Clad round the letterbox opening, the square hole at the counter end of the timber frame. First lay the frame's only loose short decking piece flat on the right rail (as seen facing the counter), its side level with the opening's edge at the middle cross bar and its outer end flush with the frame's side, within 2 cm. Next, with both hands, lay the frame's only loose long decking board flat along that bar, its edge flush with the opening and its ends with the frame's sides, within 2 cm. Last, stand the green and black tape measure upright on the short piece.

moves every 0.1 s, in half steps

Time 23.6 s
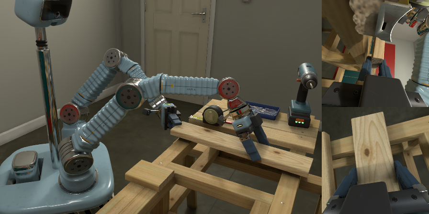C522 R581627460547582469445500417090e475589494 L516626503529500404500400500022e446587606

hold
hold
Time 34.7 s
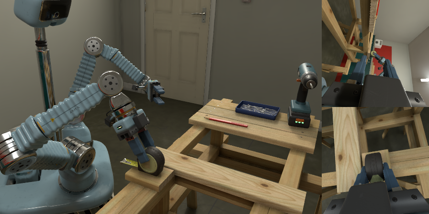C522 R492617435548584473451500413038e399609430 L501623572535499406500400501044e415578631

R497504500
hold
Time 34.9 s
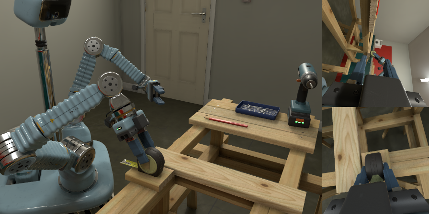C522 R492617435548584473451500413038e399610430 L501623572535499406500400501044e415578631

hold
R497494500
hold
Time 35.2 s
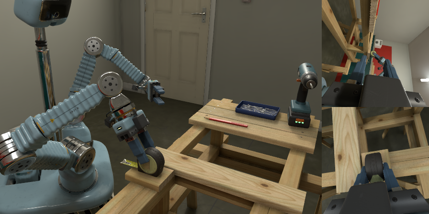C522 R492617435548584473451500413038e399609430 L501623572535499406500400501044e415578631

L497496500
hold
R499498502498500499530
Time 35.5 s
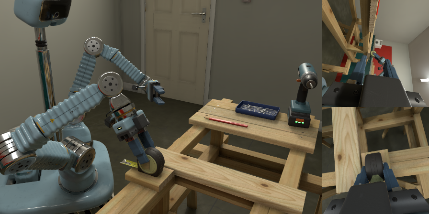C522 R492617435547584473451500413038e399609430 L501623572535499406500400501044e415578631

hold
hold
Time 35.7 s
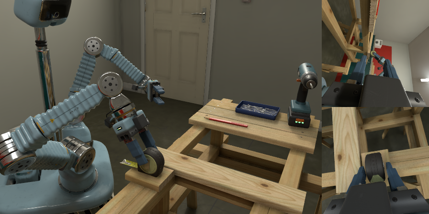C522 R492617435548584473451500413058e399610430 L501623572535499406500400501044e415578631

hold
hold
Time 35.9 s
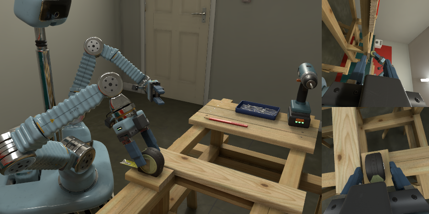C522 R492617435548584473451500413068e399610430 L501623572535499406500400501044e415578631

R495482503
R491464505
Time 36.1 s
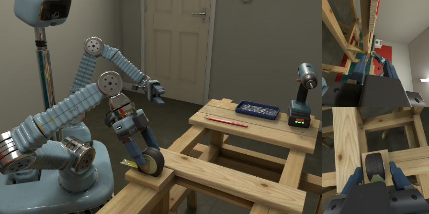C522 R491616435548584473451500413068e399609430 L501623572535499406500400501044e415578631

R487442507
R482426509502502501500
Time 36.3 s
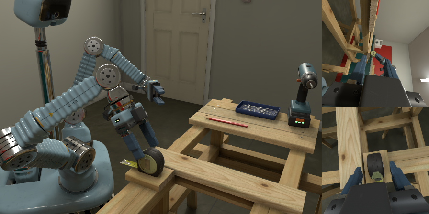C522 R490610436548584473451500413068e399607431 L501623572535499406500400501044e415578631

R481414510e503448538
R481408510500500500500e494438552
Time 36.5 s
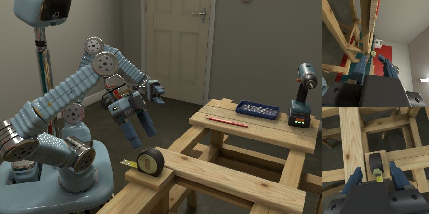C522 R488602437547584473451500413068e400602435 L501623572535499406500400501044e415578631

R484414510e497446549
R485424509e503456541
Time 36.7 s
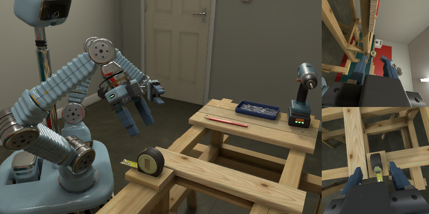C522 R487594438547584473451500413068e399596440 L501623572535499406500400501044e415578631

R489448507e503472528
hold
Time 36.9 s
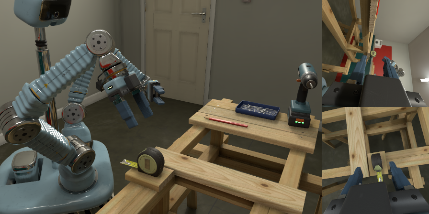C522 R486589438547584473451500413068e400593443 L501623572535499406500400501044e415578631

hold
hold
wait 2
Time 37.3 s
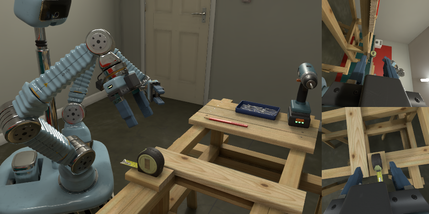C522 R486589438547584473451500413068e400593443 L501623572535499406500400501044e415578631

R499496502
R497496503
hold
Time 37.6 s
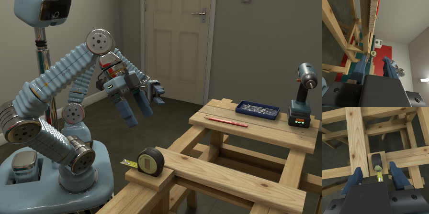C522 R486589438547584473451500413068e400593443 L501623572535499406500400501044e415578631

hold
hold
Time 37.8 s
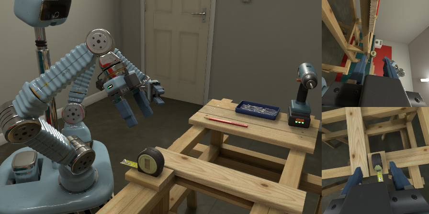C522 R486589438547584473451500413068e400593443 L501623572535499406500400501044e415578631

hold
hold
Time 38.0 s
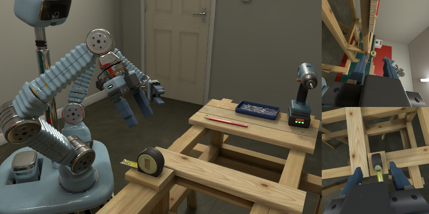C522 R486589438547584473451500413068e400593443 L501623572535499406500400501044e415578631

hold
hold
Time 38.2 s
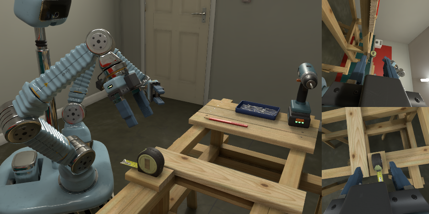C522 R486589438547584473451500413068e400593443 L501623572535499406500400501044e415578631

hold
hold
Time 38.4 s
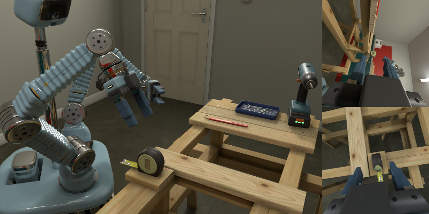C522 R486589438547584473451500413068e400593443 L501623572535499406500400501044e415578631

done
